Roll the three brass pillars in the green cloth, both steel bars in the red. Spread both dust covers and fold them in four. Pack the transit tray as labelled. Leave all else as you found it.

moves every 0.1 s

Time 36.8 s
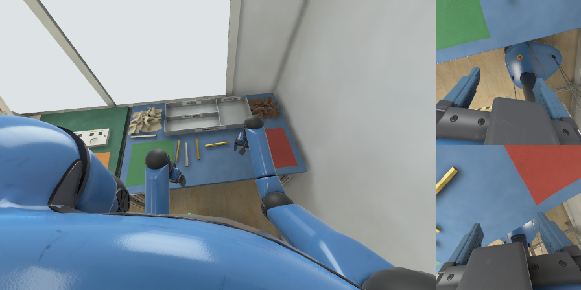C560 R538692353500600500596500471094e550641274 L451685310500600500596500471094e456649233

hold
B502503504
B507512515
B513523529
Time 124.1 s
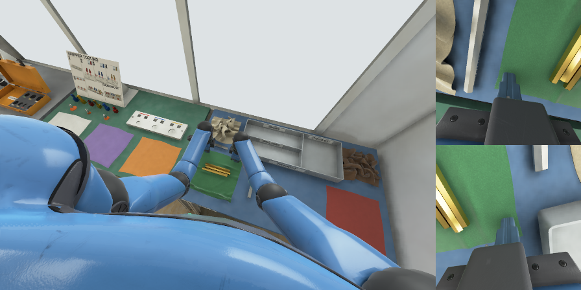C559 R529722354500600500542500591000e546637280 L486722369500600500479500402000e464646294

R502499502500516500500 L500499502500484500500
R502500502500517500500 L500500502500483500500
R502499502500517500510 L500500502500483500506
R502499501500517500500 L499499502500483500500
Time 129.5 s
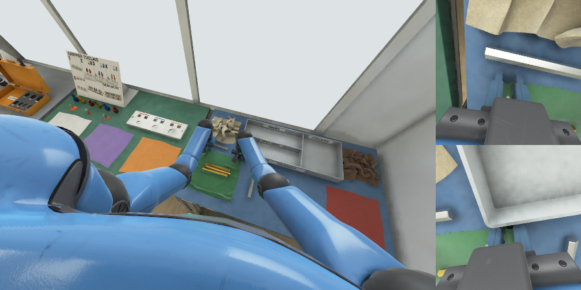C559 R534725359500600500595500468020e547631288 L487725375500600501595500468020e466643301

R498503500 L502502499
R498503500499500500495 L502503499500500500496
R498503500 L502503499
R498503500500500500494 L502503499500500500494
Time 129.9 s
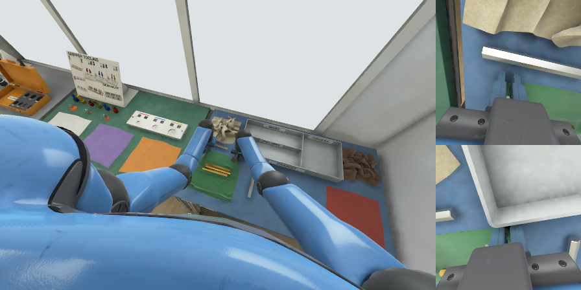C559 R533725359500600500595500468011e546630289 L487725375500600501595500468012e466643301

R496503500500500500494 L504503498499499500494
R496503501 L505503498
L503502499500500500500
R499503500
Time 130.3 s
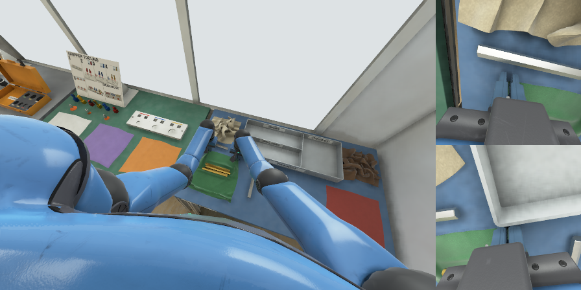C559 R531725359500600500595500468007e545629291 L489725374500600500595500469008e467643301

L501503500
hold
hold
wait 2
R500501499501500500500 L500501499
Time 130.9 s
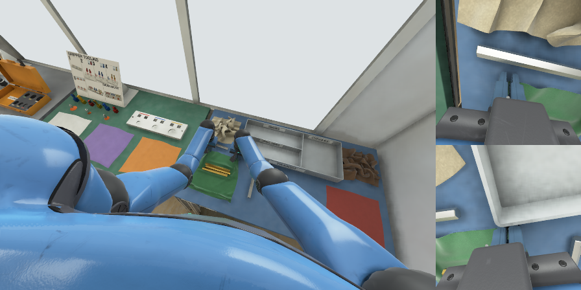C559 R531725359500600500595500468007e545629291 L489725374500600500595500469008e467643301

R500498498 L499498498501500500500
R499494497502500499500 L499493497502500499500
R499489496503500499500 L499488496503500499500
R498486494503500499500 L498486495504500499500
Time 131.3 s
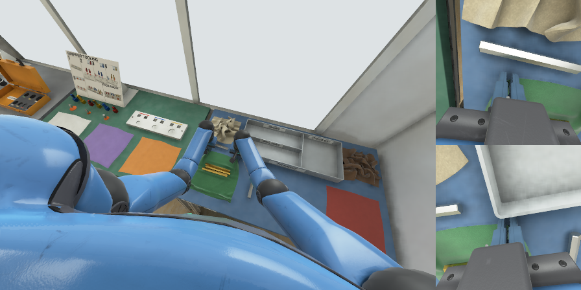C560 R531721358501600503595500468007e546635283 L489721372501600504595500469008e465645296

R498485494504500498500 L498486493504500498500
R498486493506500498500 L498486492506500498500
R497487491508500498500 L497487491507500498500
R497487489508500497500 L496487489508500497500
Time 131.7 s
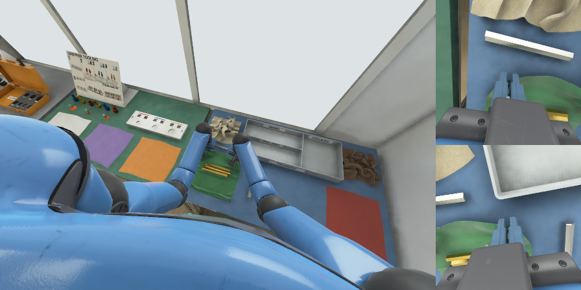C560 R530715354504599513595500469007e547642272 L487715369504599513595500469008e462649286

R496487488508500497500 L496487488509500497500
R496488487509500497500 L496488487509500497500
R495490486510500497500 L496490487509500497500
R495493486510500497500 L495493486510500497500
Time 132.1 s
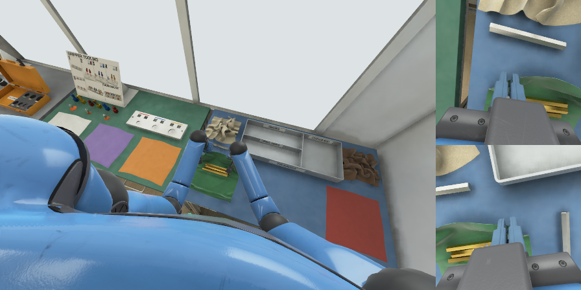C559 R528710349508596527595501469007e548648259 L486710363509596527595500469008e458653273

R495495485510500496500 L495494485510500497500
R495496485510500496500 L495496484510500497500
R495497485510500497500 L495497485510500496500
R496500486510500497500 L495499485510500496500
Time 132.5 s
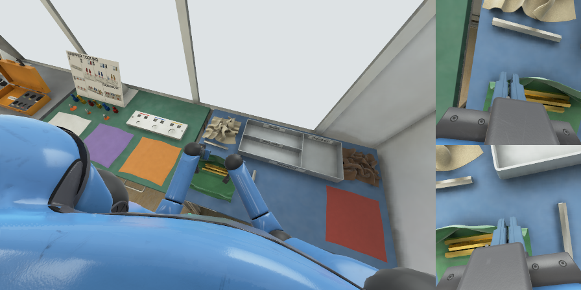C560 R526708342513590541595500469007e550651246 L483708357514590541595500468008e453653257

R496503487509500497500 L495502486510500497500
R495505488509500497500 L496505487509500497500
R496506488509500497500 L496506487509500497500
R496506488508500497500 L495506487509500497500
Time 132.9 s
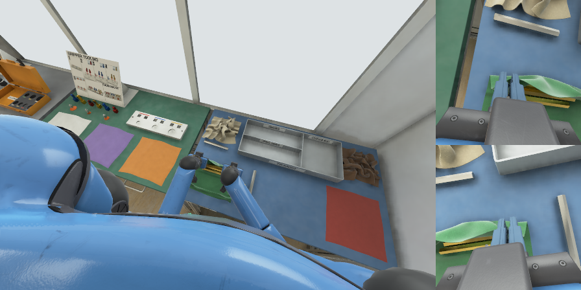C560 R524710337518583553595500468007e553653237 L481710350518583553595500468008e450652244

R496506489508500498500 L496506488508500498500
R497507490506500498500 L497506490506500498500
R497507491505500498500 L497507491505500498500
R498507492504500499500 L497507493504500499500
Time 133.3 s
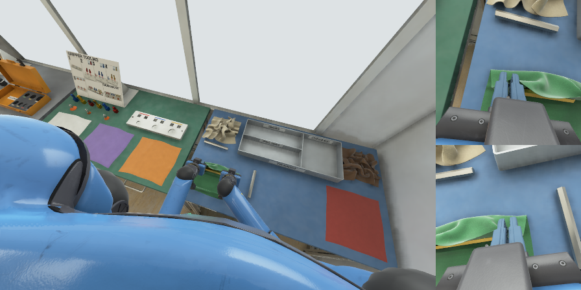C559 R522713332520577561595500468007e555653233 L480713346520577561595500468008e448650236

R498507493503500499500 L497507493503500499500
R498507493502500499500 L498507493502500499500
R498507494502500500500 L498507493502500499500
R498506495 L498507494
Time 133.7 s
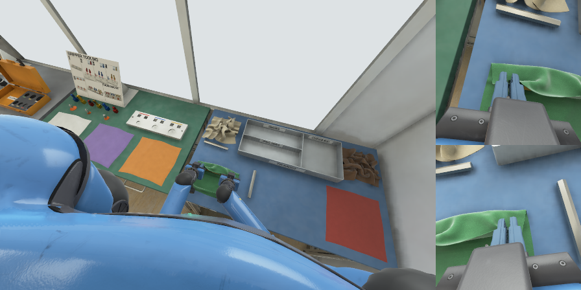C560 R521716330521575563595500468007e556653231 L479716343521575563595500468008e447649233

R498506495501500499500 L498506495501500500500
R499506496 L499505497
R499505497500500500500 L500505497
R499503498 L500504498
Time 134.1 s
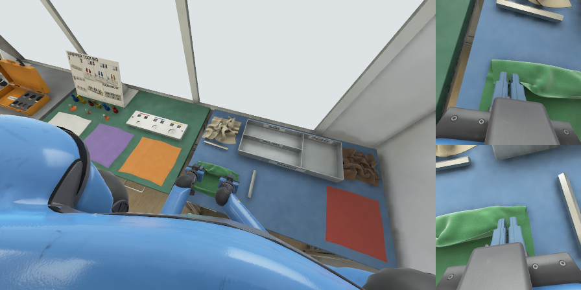C560 R521719328521574563595500468007e556653230 L478719342521574564595500468008e447649231

R499502499 L499503498
hold
hold
hold
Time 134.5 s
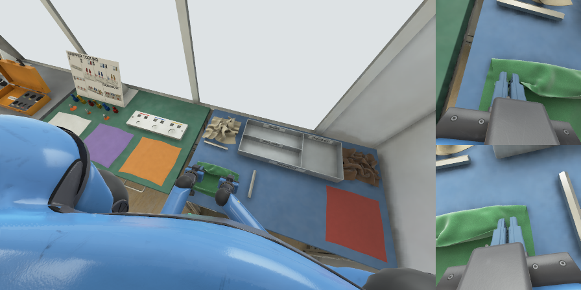C559 R521719328521574563595500468007e556653230 L478719342521574564595500468008e447648231

hold
hold
hold
hold
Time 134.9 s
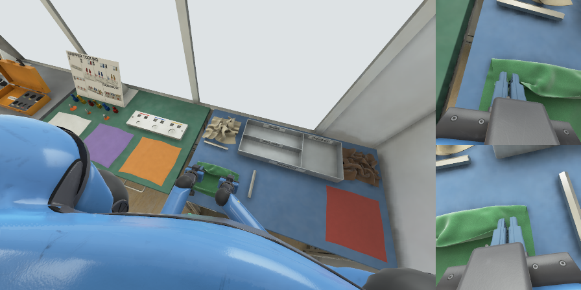C560 R521719328521574563595500468007e556653230 L478719341521574564595500468008e447648231

hold
hold
hold
hold
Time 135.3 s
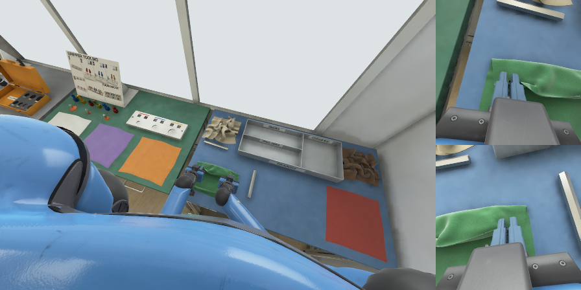C560 R521719328521574563595500468007e556653230 L478719342521574564595500468008e447648231

hold
hold
hold
hold
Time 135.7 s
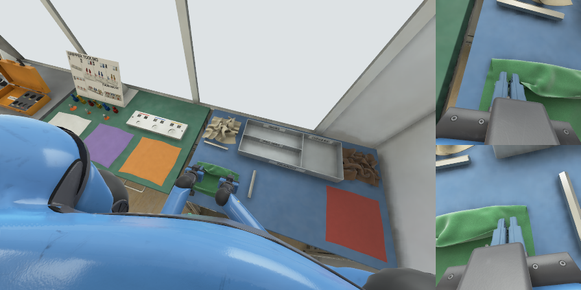C560 R521719328521574563595500468007e556653230 L478719342521574564595500468008e447648231

hold
hold
hold
hold
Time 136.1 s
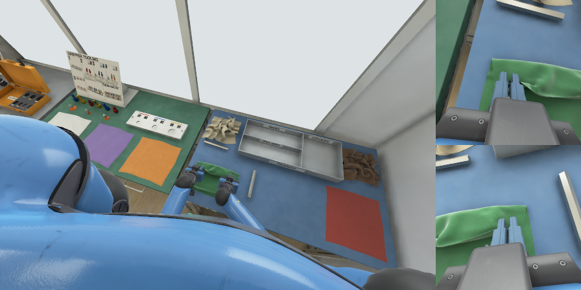C560 R521719328521574563595500468007e556653230 L478719342521574564595500468008e447648231

hold
hold
hold
hold
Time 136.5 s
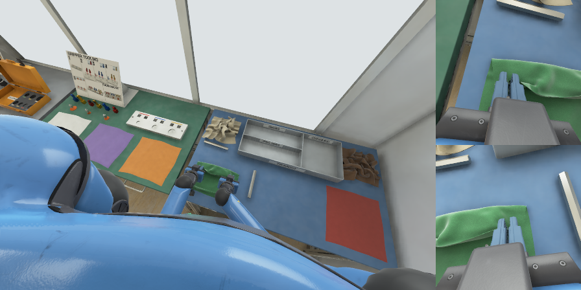C560 R521719328521574563595500468007e556653230 L478719342521574564595500468008e447648231

hold
R500500499
R501500499500500500505 L500500500500500500505
R501500499
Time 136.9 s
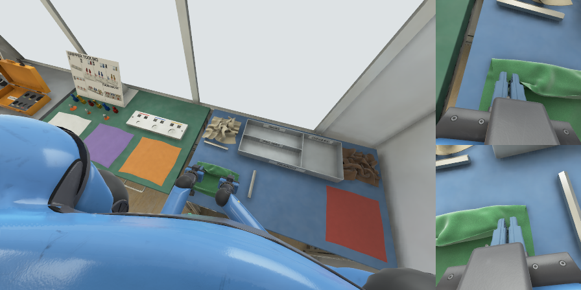C560 R521719328521574563595500468007e556653230 L478719342521574564595500468009e447648231

R501500499500500500510 L499500500500500500510
R501501498
R501501498500500500509 L499500500500500500504
L499500500
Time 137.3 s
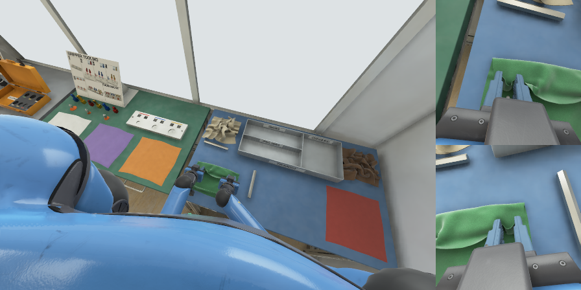C560 R521720327521574563595500468022e557653230 L478719342521574564595500468022e447648231

R500500498 L498500499
R500500497 L498500498
R500499495499500500500 L498499496499500500500
R499498492498500501500 L497497493498500501500
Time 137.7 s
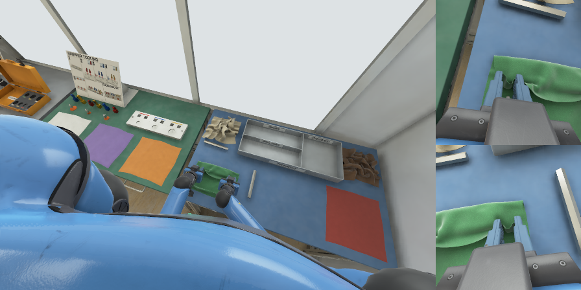C560 R521719325521575563595500468022e557653229 L477719340521575563595500468022e447648230

R498497490497500501500 L496496491497500501500
R497494488495500502500 L495495489495500502500
R496492487492500503500 L494493487492500503500
R496491485489500503500 L495490485489500503500
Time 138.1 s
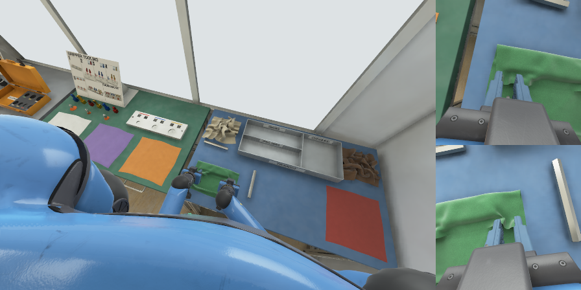C559 R520717320518581555595500468022e559653227 L475716335518581555595500468022e447647228

R495489484487500504500 L495489484487500504500
R495490483486500505500 L494491483486500505500
R494493482486500505504 L493493483486500505504
R494497482485500505500 L493497483485500505500
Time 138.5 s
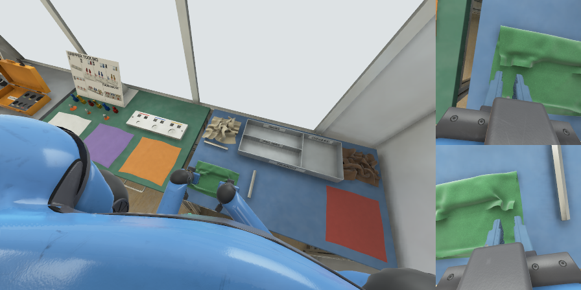C560 R517713312512592537595501469022e559653227 L472713327512592537595500468022e447647228

R494500482484500505500 L493501482484500505500
R494503481484500505500 L492503482484500505500
R494503481484500505507 L492503482484500506508
R495503482485500505500 L493503483484500506500
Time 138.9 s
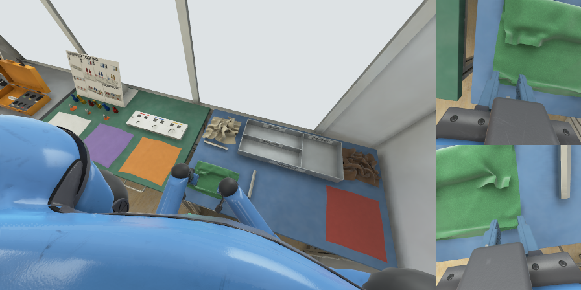C560 R515714303504599514595500469032e557653229 L468714319504599514595500468032e448649232

R495502484486500504500 L493503485486500505500
R496502488490500503500 L495502488490500503500
R497501492494500502500 L497501492493500502500
R499500496497500501500
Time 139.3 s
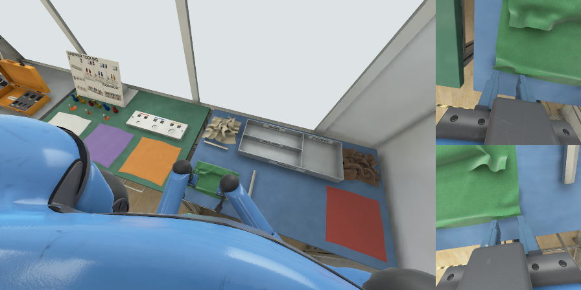C560 R513715299500600501595500469032e556653231 L466715315500600500595500468032e449650236

L500500499
hold
hold
R500502499 L499502500
R500505498 L498506499
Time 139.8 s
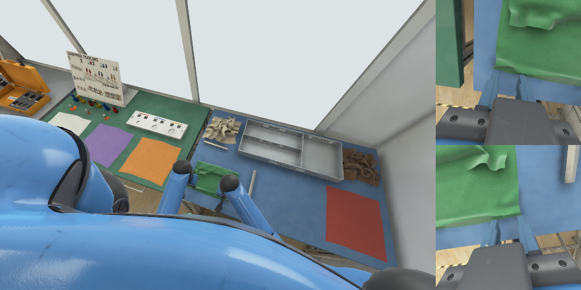C560 R513715298500600500595500469032e556653231 L466715315500600500595500468032e449650236

R500510496 L496510499
R500513495 L495512499
R500513495 L495513499
R500512496 L496512498
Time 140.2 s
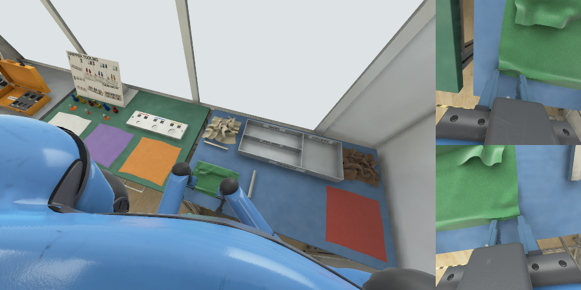C559 R513721297500600500595500469032e557653230 L464721314500600500595500468032e450650236

R500510497 L498510499
R500508499 L499508500
R500505500 L500505501
R500503500 L500503500
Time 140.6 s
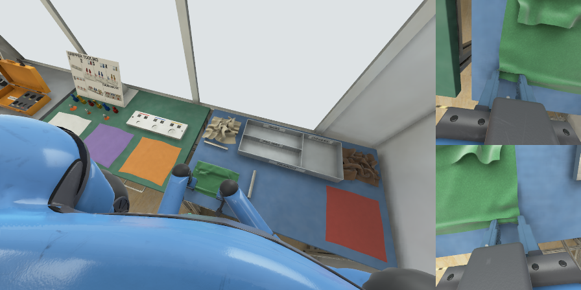C559 R513724296500600500595500469032e557653230 L464724314500600500595500468032e450650237

hold
R500501500
hold
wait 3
R500501500 L500501500
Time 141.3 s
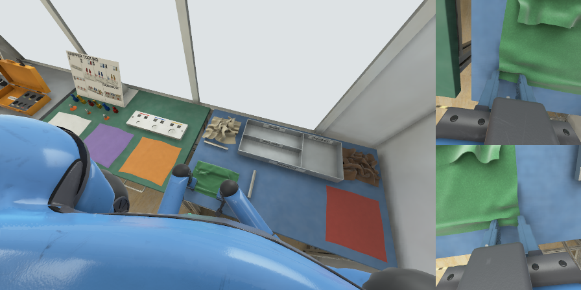C559 R513724296500600500595500469032e557653230 L464724314500600500595500468032e450650236

hold
R500501500 L500501500
R500501500 L500501500
R500502500 L500502500
hold
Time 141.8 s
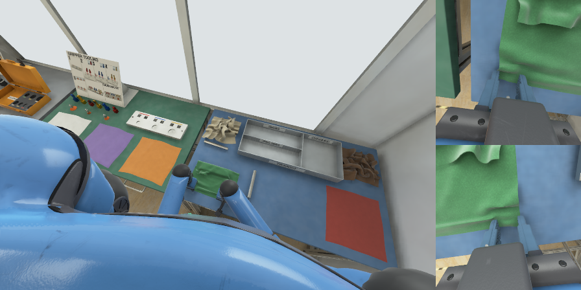C559 R513725296500600500595500469032e557653230 L464725314500600500595500468032e450650237

hold
R500503500499500500496 L500502500500500500496
R499503500 L501503500
R498502500500500500492 L502502499500500500492
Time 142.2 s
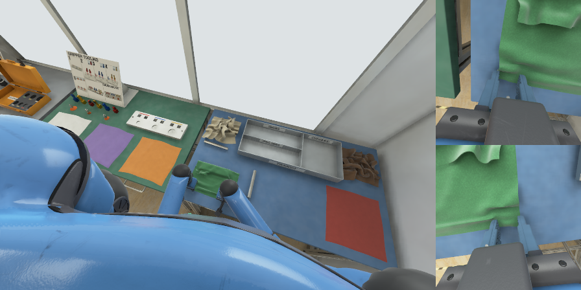C559 R513725296500600500595500469029e556653231 L464725314500600501595500468031e450650237

R498502501 L502502499
R498502501500500500496 L502502499499500500493
R498502501 L502502499
R498502501499500500496 L502502499500500500496
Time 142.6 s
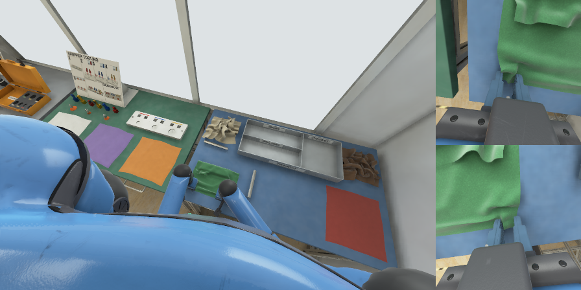C559 R512725297500600501595500468020e556653231 L465725314500600500595500468020e450650237

R497502501 L502502499
R498502500500500500496 L502502499500500500496
R498503500 L503502499
R498502501500500500494 L503502499500500500494
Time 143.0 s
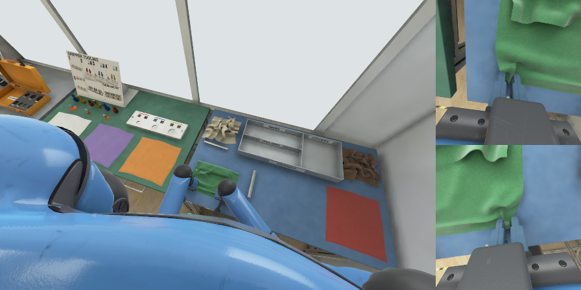C559 R511725297500600500595500468012e556653232 L466725314500600501595500468012e449650237

R497502501500500500494 L503502499500500500494
R496503501 L504502499
L503502499499500500495
R499502500 L501502499
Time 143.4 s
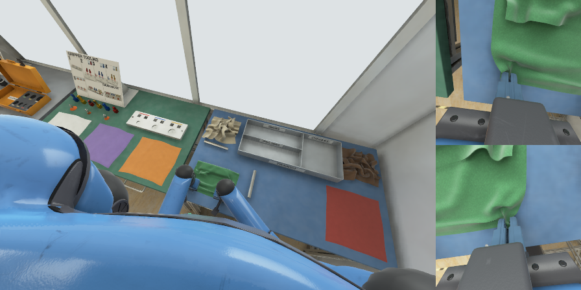C559 R510725298500600501595500468007e555653233 L467725313500600500595500468002e448650237

hold
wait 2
R500500500 L500500500
R500497501 L500497500
R500492501 L501492501
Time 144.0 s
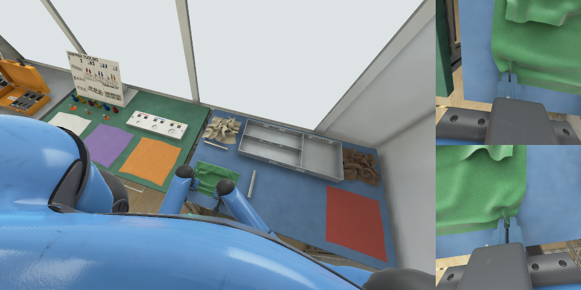C559 R510724297500600500595500468007e555653232 L467724313500600500595500468002e448650237

R500487502 L501487502
R501483503 L501483503
R502481504 L502480505
R503480507 L503479508
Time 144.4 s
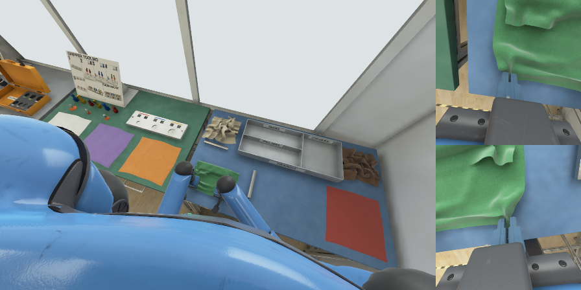C559 R510717299500600501595500468007e555653232 L468717314500600500595500468002e448650237

R504479511 L503479511
R505478515 L504479514
R506479518 L506479516
R507481519 L507480518
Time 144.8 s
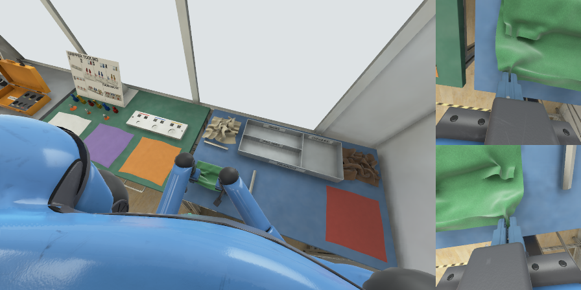C559 R512708305500600500595500468007e553653236 L470707320500600500595500468002e450652243

R507483520 L507482519
R507485523 L507486522
R508488525 L507489523
R508492525 L508491524
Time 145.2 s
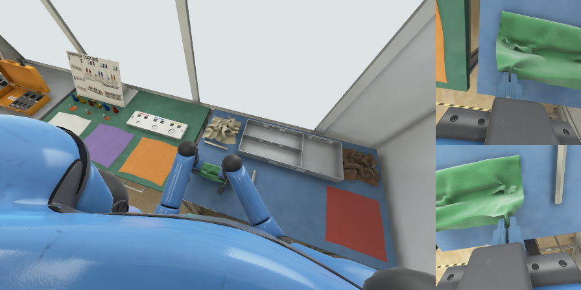C559 R516701315500600500595500468007e550652243 L473701330500600500595500468002e452653253

R509494525 L509493525
R509497525 L508497525
R508500525500500500500 L508501524
R508505524 L508505523
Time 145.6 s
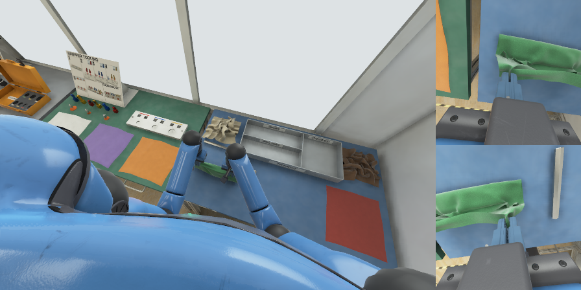C560 R519700326500600500595500468007e548650252 L477700340500600500595500468002e455653264

R508509523 L508509523
R507511522 L507511522
R507511521 L507512521
R506513519 L506513519
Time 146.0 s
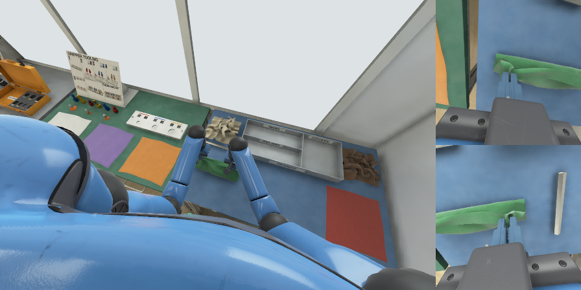C560 R523704336500600500595500468007e547647260 L480704350500600499595500468002e458652274

R506514516 L506513517
R505514514 L505514514
R504515512 L504515512
R504515511 L504515511
